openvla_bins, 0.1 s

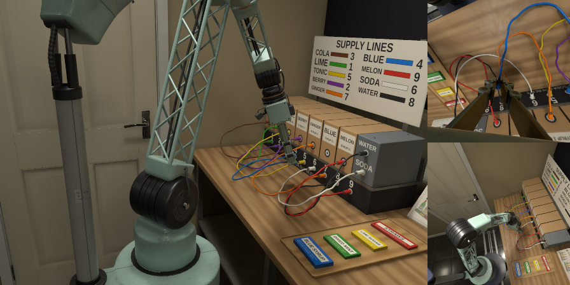R 304 61 1346, 31 92 25, 10 -30 95, 15. Base. Camera 638, 2 -95 -32

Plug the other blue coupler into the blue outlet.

138 123 135 128 115 124 1 128 128 128
